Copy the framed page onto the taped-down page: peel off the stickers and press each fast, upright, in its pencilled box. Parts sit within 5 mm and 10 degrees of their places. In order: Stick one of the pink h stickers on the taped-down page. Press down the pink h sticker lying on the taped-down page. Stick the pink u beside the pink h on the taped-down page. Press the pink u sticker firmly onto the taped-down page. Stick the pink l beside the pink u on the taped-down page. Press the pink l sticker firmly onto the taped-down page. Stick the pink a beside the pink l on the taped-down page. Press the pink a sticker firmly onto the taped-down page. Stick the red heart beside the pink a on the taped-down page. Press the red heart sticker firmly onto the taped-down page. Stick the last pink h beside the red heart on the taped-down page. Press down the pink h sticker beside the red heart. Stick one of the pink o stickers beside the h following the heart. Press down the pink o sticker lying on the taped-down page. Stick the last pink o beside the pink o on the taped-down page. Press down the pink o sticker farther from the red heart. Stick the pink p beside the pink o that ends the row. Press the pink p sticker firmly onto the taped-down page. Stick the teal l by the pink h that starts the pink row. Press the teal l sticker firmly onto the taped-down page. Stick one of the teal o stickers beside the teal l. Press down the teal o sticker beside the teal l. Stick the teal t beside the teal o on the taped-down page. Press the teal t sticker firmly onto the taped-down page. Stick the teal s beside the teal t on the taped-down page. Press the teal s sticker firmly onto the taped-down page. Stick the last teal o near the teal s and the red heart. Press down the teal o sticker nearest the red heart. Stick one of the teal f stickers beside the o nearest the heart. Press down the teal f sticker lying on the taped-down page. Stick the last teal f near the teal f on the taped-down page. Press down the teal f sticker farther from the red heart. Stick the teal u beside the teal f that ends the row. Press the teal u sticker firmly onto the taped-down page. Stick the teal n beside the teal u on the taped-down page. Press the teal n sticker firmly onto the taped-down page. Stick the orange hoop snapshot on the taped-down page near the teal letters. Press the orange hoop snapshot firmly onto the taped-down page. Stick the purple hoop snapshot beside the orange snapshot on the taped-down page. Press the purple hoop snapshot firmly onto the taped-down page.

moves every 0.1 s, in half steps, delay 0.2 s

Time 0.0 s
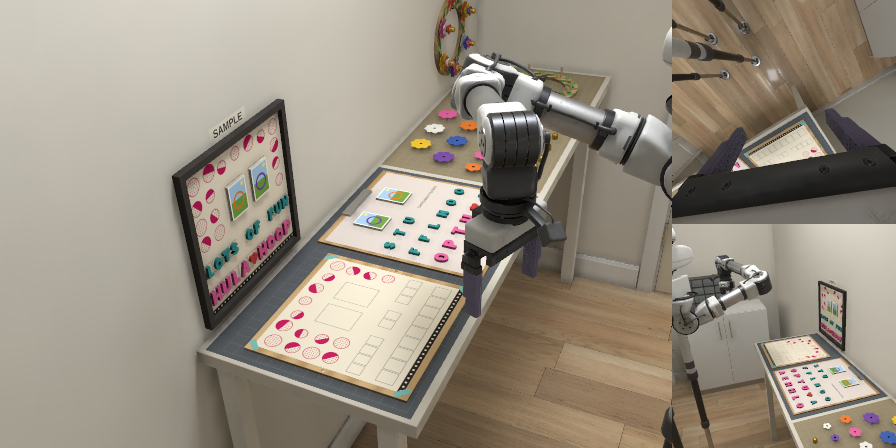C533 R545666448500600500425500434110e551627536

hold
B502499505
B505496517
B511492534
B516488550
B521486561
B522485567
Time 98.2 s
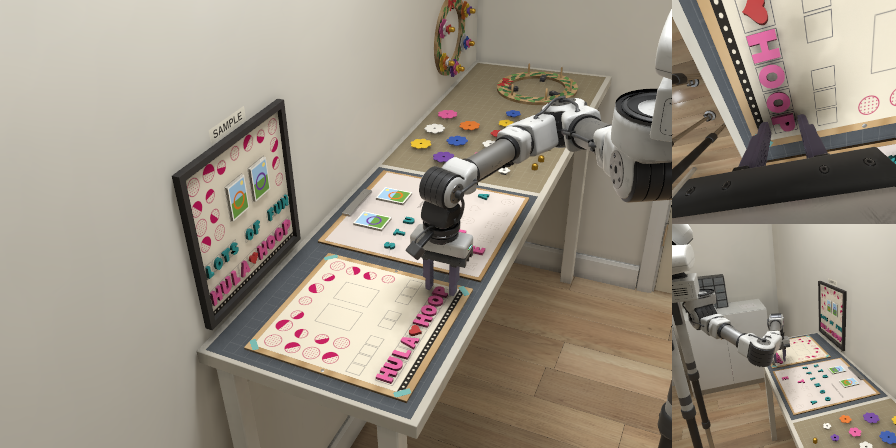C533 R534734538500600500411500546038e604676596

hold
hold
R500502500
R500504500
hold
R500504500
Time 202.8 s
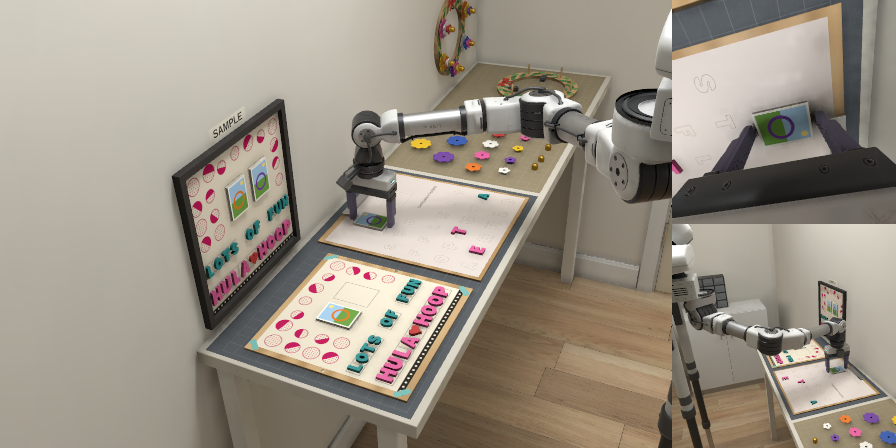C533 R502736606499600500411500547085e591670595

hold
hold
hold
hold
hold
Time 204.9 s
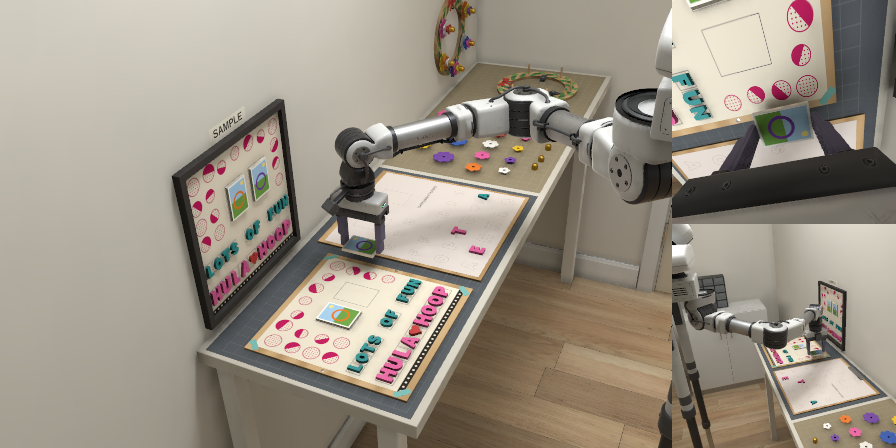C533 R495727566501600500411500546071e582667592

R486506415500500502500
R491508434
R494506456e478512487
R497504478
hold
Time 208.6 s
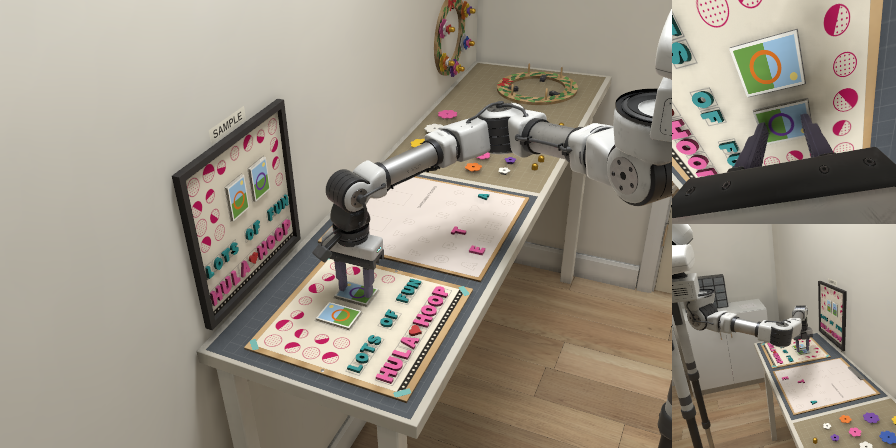C533 R492734540500600500411500546041e570672586

hold
R500502500
hold
R500504500
R500504500
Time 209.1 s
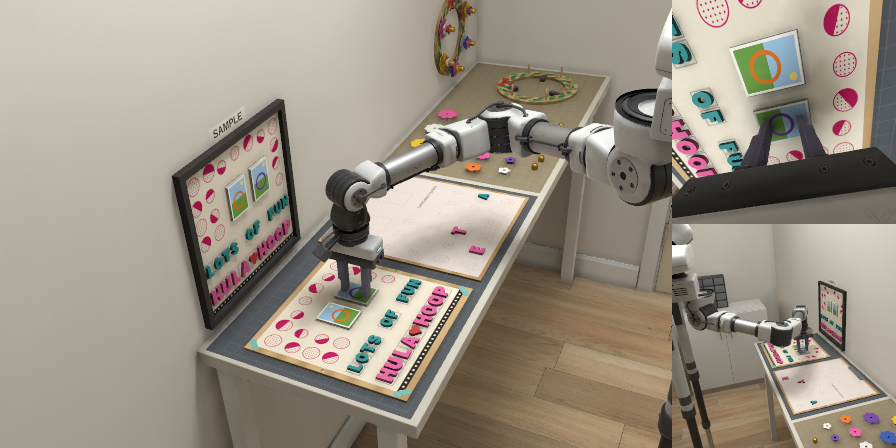C533 R492734540500600500411500546036e570672586

R500504500
R500504500
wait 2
R500494500
R500482500500500500540
R501466498500500500540
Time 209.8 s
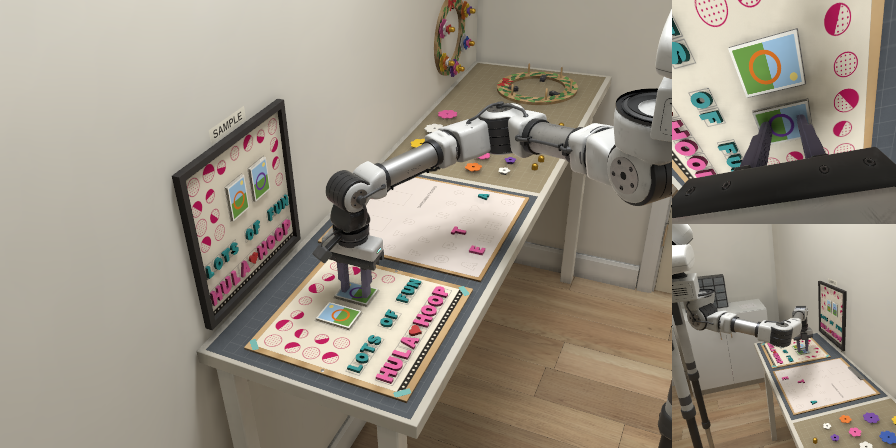C533 R492735540500600500411500546036e570672586

R504454493500500500540
R509438486500500500540
R513428478500500500540
R518424471500500500540e496474501
R522428464500500500540e494474499
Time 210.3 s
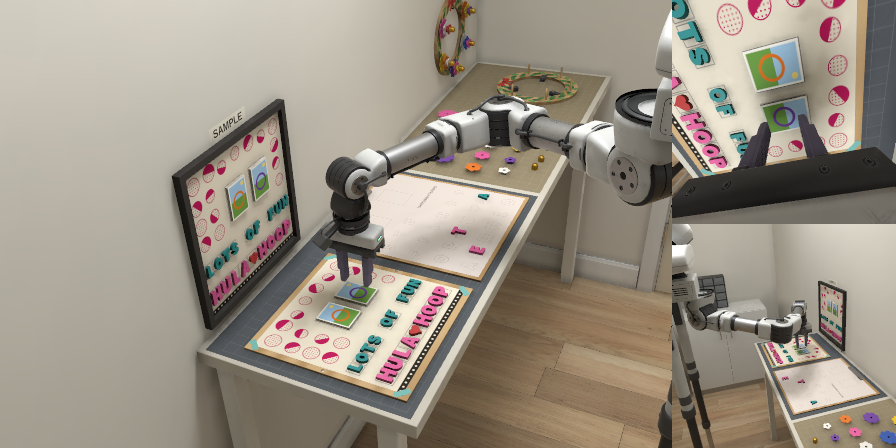C533 R493725539500600500411500546047e570667586

R525432459500500500535
R528434452
R532436445
R537440440
R542446433e488438493
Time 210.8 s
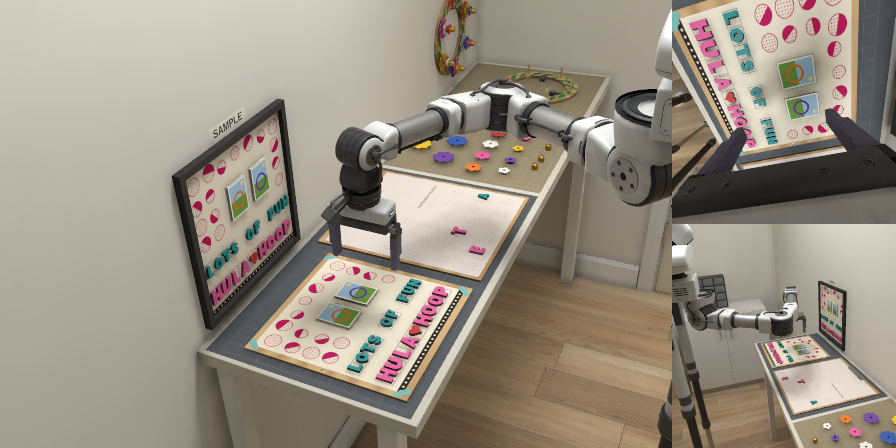C533 R499707529500600500411500546110e568659586

R545450428e485434489
R549452421e477450483
R551456418e470472478
R542468433
R530480452
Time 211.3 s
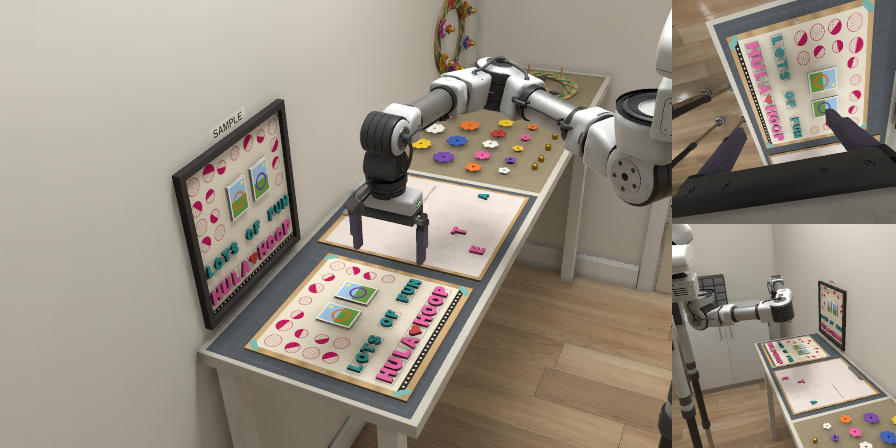C533 R510693512500600500411499546110e564646583

R515490476498500499500
R504496491
hold
hold
hold
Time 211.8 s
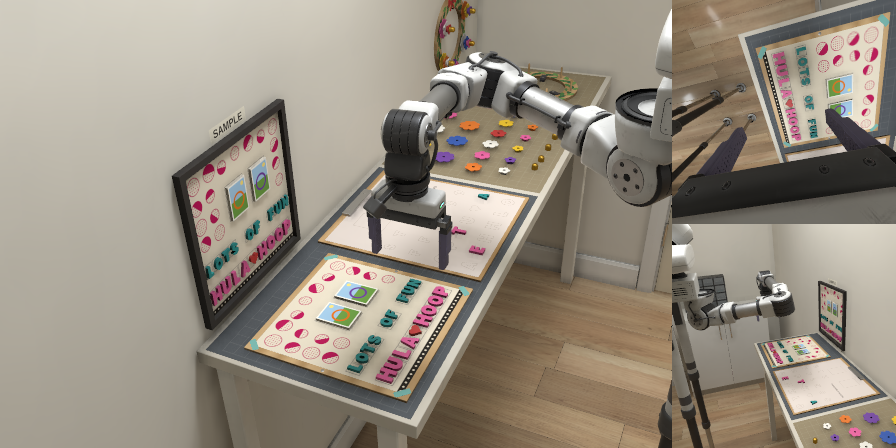C533 R517688501500600500411500546110e559643580

hold
hold
hold
hold
hold
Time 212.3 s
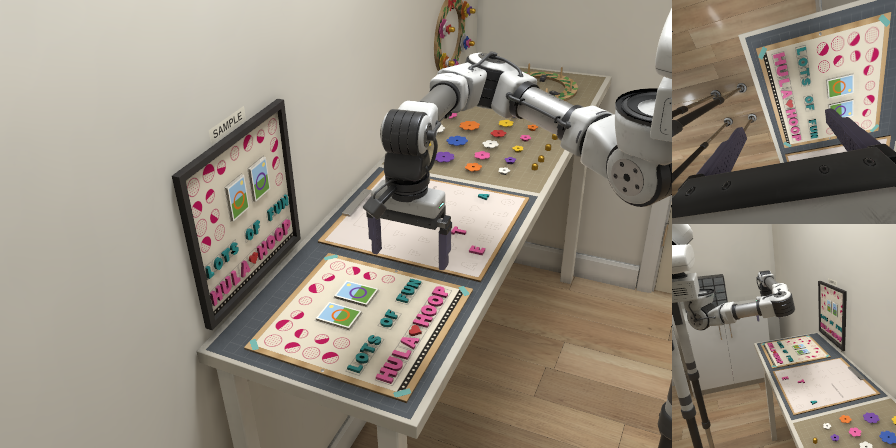C533 R517688501500600500411500546110e559643580

hold
hold
hold
hold
hold
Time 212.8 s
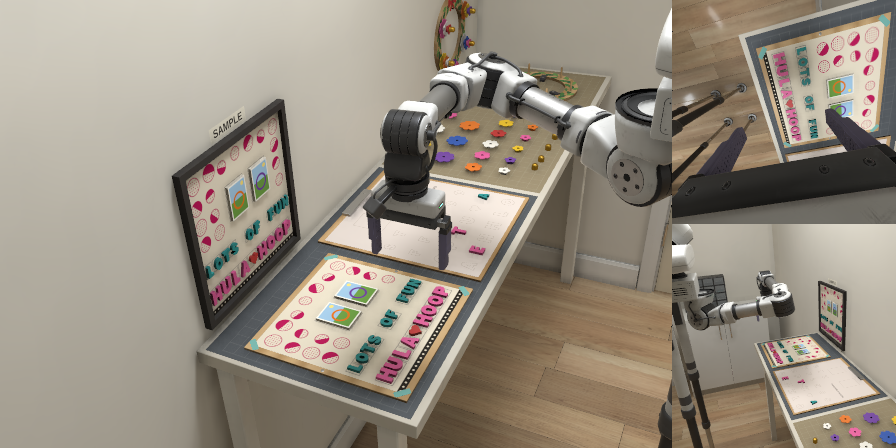C533 R517688501500600500411500546110e559643580

done
